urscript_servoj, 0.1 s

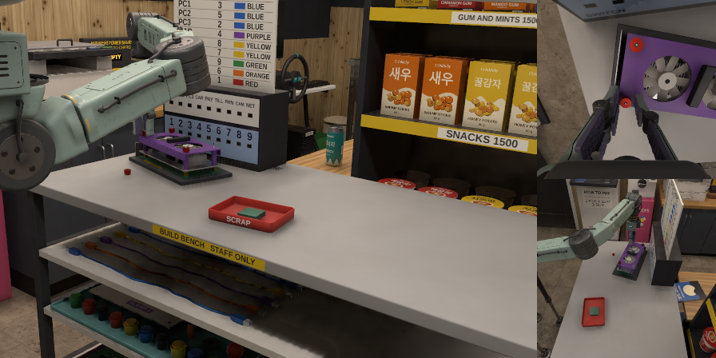R joints 3 107 -87 74 106 -97 70, 711 349 90, 0 0 -100, 4 -100 0, 22. Torso joints 618. Base. Camera -123 -876 400, 69 66 -29, 70 -72 4
servoj([0.0480, 1.8622, -1.5219, 1.2883, 1.8424, -1.6923, 1.2285])
rq_move(208)
set_torso([0.618])
set_base([0.000, 0.000, 0.0000])

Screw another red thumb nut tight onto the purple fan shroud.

servoj([0.0447, 1.8364, -1.4876, 1.2857, 1.8097, -1.7203, 0.7109])
